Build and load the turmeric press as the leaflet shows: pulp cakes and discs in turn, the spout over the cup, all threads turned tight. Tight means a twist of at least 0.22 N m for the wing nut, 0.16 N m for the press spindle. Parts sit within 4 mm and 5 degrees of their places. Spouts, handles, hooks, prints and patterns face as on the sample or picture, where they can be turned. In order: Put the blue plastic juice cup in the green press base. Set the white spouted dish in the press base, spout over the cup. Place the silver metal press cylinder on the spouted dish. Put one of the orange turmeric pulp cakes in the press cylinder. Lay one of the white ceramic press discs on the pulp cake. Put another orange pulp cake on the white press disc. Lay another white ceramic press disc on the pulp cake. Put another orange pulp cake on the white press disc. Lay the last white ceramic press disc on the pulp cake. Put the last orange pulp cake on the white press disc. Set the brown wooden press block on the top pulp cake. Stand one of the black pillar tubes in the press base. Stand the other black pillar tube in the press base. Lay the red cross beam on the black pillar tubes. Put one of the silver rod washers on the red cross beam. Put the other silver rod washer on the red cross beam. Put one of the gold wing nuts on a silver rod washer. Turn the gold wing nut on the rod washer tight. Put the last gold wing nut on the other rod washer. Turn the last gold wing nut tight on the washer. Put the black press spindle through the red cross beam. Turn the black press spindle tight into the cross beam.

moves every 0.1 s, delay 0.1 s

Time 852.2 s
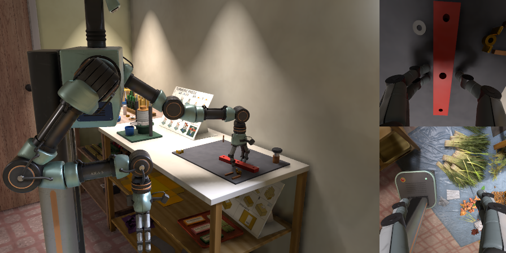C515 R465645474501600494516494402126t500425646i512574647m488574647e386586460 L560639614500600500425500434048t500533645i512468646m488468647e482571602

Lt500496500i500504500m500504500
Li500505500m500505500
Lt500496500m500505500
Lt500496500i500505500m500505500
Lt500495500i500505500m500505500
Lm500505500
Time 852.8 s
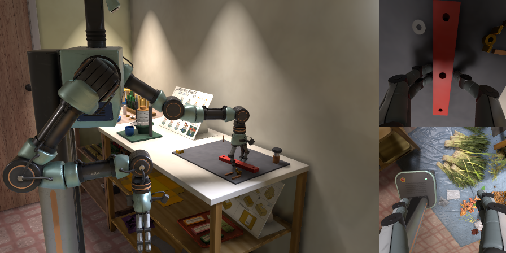C515 R465645474501600494516494402126t500425646i512574647m488574647e386586460 L560639614500600500425500434037t500528645i512474646m488474647e482571602

Lt500496500i500499500m500505500
Lt500496499i500503499m500503499
Lt500486496i500511497m500510497
Lt500478491i500518495m500517494
L499498500t500476490i500518494m500519493
L499494500t500476490i500519494m500520493
L498489502
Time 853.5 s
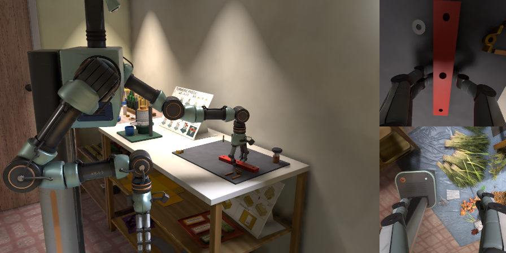C515 R465645474501600494516494402126t500425646i512574647m488574647e386586460 L560639614500600500425500434030t500524645i512477646m488477646e482571602

L492483510500501500500
L485481519
L477478529500502500500
L472478536500503500500
L470479539500503500500
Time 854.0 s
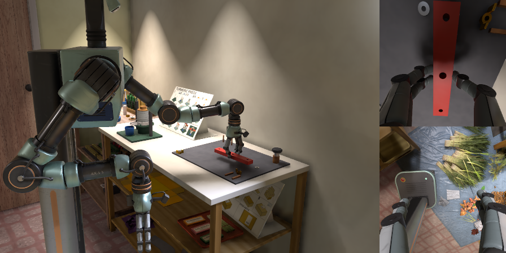C515 R465645474501600494516494402126t500425646i512574647m488574647e386586460 L552630626500600500423500436030t500524645i512477646m488477646e474578609

L469480540500503500500
L470480539500503500500
L470480538500503500500
L470480538500503501500
L471480537500503501500
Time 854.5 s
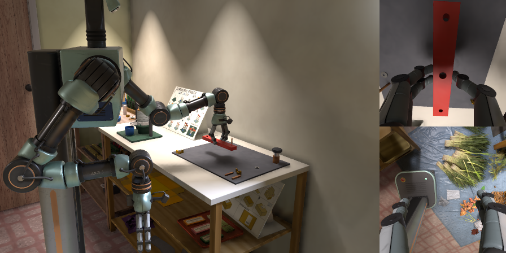C515 R465645474501600494516494402126t500425646i512574647m488574647e386586460 L536620647500600500420500441030t500524645i512477646m488477646e462582626

L474482533500502500500
L478485527500502500500
L485489518
L491492510
L496495504
